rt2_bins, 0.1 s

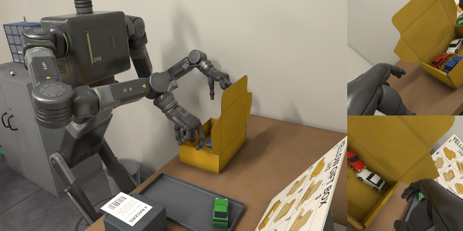R 484 -54 917, 0 0 -100, 98 18 0, 48, tips 15 15 125, 23 78 125, 6 79 126, -10 41 66, -21 39 59. L 403 343 936, 33 -10 -94, -90 26 -35, 96, tips 15 13 123, 24 -106 124, 6 -106 125, -10 -40 66, -21 -40 59. Base. Camera 928 -730 1390, -54 73 -41, 82 58 -5

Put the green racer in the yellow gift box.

0 136 113 127 128 129 132 128 128 128 128 128 128 128 128 128 128 128 128 128 128 128 128 128 128 128 128 128 128 0 128 128 128 128 128 128 128 128 128 128 128 128 128 128 128 128 128 128
